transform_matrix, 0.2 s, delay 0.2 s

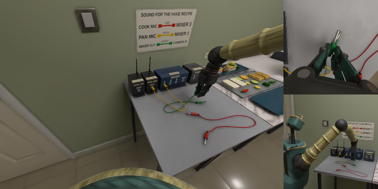R 730 -141 85, -3 2 -100, -76 -65 1, 14. Camera 130 29 504, 72 26 -65, 34 -94 0
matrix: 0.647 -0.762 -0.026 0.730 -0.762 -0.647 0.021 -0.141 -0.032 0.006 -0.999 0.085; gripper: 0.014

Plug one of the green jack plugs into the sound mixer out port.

matrix: 0.970 -0.236 -0.062 0.768 -0.235 -0.972 0.009 -0.129 -0.062 0.005 -0.998 0.087; gripper: 0.000
